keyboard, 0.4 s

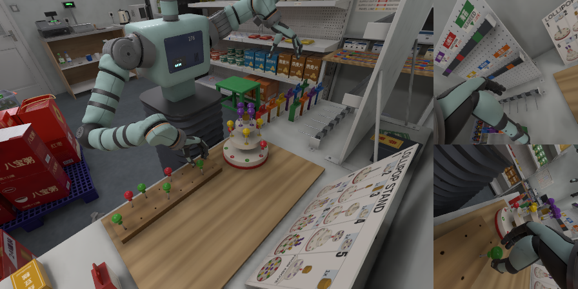R -98 470 537, 19 98 -11, 67 -5 74, 32, tips 13 17 105, 18 61 105, 3 61 105. L 234 220 804, 0 100 0, -96 0 28, 81, tips 13 10 103, 18 -89 104, 3 -90 105. Base. Camera 577, -4 61 79, 100 7 0

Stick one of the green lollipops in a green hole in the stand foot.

R> f12 x13 thumb 0 6 0 index 0 -5 0 middle 0 -7 0
